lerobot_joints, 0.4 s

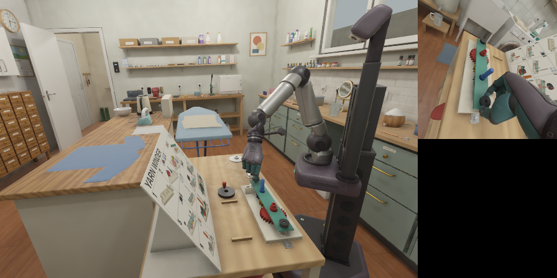R joints -6 22 53 104 15 36 -56, 284 413 57, 1 1 -100, -16 99 1, 11, tips 15 28 124, 16 64 125, 6 45 63, -10 43 56, -22 42 51. Torso joints 498. Base. Camera 132 1104 469, 43 -84 -33, -90 -44 -4
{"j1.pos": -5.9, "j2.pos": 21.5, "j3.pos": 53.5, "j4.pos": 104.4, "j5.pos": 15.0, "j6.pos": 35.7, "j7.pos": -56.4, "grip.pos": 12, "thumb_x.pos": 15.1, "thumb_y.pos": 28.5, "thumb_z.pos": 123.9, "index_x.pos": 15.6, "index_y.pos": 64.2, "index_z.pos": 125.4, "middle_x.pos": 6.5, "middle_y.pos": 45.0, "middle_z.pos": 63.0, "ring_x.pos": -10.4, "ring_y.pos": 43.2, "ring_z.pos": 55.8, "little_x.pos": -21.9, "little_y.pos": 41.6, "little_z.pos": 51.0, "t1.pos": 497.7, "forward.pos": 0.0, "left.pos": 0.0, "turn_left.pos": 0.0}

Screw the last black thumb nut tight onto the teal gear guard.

{"j1.pos": -23.4, "j2.pos": 11.5, "j3.pos": 36.4, "j4.pos": 111.1, "j5.pos": 5.0, "j6.pos": 23.0, "j7.pos": -18.7, "grip.pos": 0, "thumb_x.pos": 16.6, "thumb_y.pos": 44.6, "thumb_z.pos": 119.4, "index_x.pos": 18.0, "index_y.pos": 47.3, "index_z.pos": 120.1, "middle_x.pos": 6.4, "middle_y.pos": 44.5, "middle_z.pos": 63.6, "ring_x.pos": -10.6, "ring_y.pos": 43.5, "ring_z.pos": 55.5, "little_x.pos": -21.2, "little_y.pos": 40.9, "little_z.pos": 50.9, "t1.pos": 497.5, "forward.pos": 0.0, "left.pos": 0.1, "turn_left.pos": 0.0}
